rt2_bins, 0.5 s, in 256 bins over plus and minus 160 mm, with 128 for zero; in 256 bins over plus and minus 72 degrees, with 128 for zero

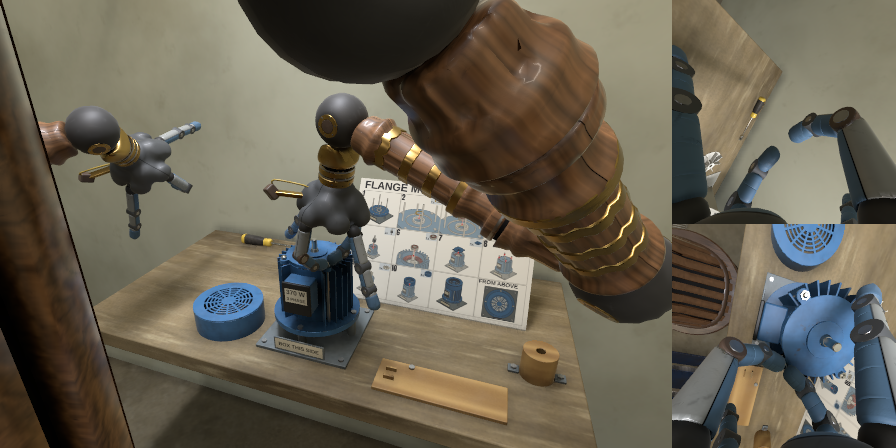R 491 -35 192, 11 17 -98, 88 -47 2, 4, tips 0 -12 162, 125 0 174, 1 12 162, -127 0 172. L 581 409 290, 78 26 -57, -6 94 34, 24, tips 0 22 163, 144 0 160, 0 -22 163, -146 0 157. Base. Camera -138 -316 569, 85 35 -39, 37 -93 -2

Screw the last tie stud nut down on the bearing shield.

0 128 128 128 130 131 80 255 128 128 128 128 128 128 128 128 128 128 128 128 128 128 128 128 128 128 223 128 128 128 128 128 128 128 128 128 128 128 128 128 128 128
